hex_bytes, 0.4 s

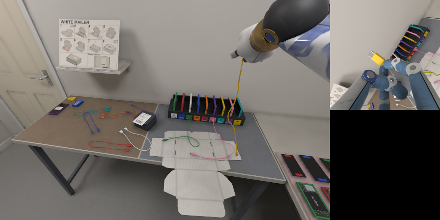R 249 128 478, 24 42 88, -11 91 -41, 11, tips 0 28 100, 7 1 143, -6 1 143. Base. Camera 720, 0 60 80, 100 0 0

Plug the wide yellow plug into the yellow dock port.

800800800800800800FFF8008008008008008008008008007DE56A7F7
